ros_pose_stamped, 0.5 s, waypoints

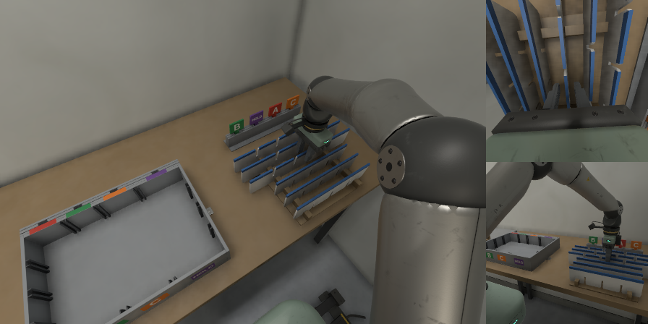R 377 497 67, 0 0 -100, 1 100 0, 28. Base. Camera -28 213 635, 32 50 -80, 84 -54 0
pose: {position: {x: 0.3768, y: 0.4966, z: 0.0672}, orientation: {x: 0.004, y: 1.000, z: -0.002, w: 0.000}}
gripper: {position: 0.0279}
base: {forward: 0.0000, left: 0.0000, turn_left: 0.000}

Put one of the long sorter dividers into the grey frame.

pose: {position: {x: 0.3770, y: 0.4963, z: 0.0583}, orientation: {x: 0.004, y: 1.000, z: -0.002, w: 0.001}}
gripper: {position: 0.0000}
